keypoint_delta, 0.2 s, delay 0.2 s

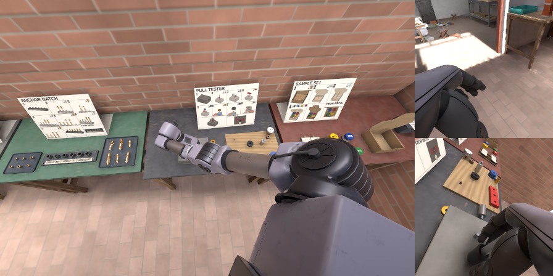R -92 853 375, 0 100 1, 98 0 -17, 35, tips 14 22 125, 23 72 125, 5 72 125, -13 72 122, -33 73 110. L -229 767 -307, -49 86 15, 18 -7 98, 96, tips 15 12 123, 26 -105 124, 5 -106 125, -16 -106 122, -40 -102 103. Base. Head -59 63. Camera 1748, 0 89 45, 100 0 0

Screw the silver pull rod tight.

R500500500497501457503501539t501495500i500505500m500506500r499506500l499505500 L500500500 B500500500 E500500
